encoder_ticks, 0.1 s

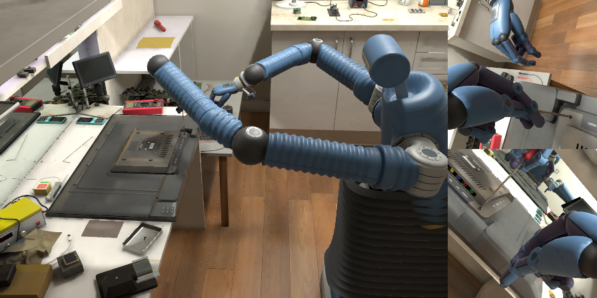R joints 119 64 -92 124 49 -61 64, 772 -268 86, 34 5 -94, 93 13 35, 1, tips 16 30 144, 15 57 142, 6 35 82, -9 31 70. L joints 118 7 -80 54 124 -85 -77, 900 -137 170, 17 -9 -98, 55 83 1, 0, tips 17 -52 142, 24 -37 140, 6 -47 143, -9 -36 58. Torso joints 117. Camera 532 1428 952, 10 -85 -52, -99 -10 -3
3402,2776,998,3453,2603,1359,2771,1,16,30,144,15,57,142,6,35,82,-9,31,70,3389,2133,1138,2667,3454,1083,1174,0,17,-52,142,24,-37,140,6,-47,143,-9,-36,58,117

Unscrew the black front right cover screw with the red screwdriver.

3403,2776,998,3454,2603,1358,2771,2,15,26,144,15,57,142,6,35,82,-9,31,70,3393,2150,1127,2702,3441,1126,1241,0,19,-75,134,18,-27,134,4,-27,132,-9,-36,58,117
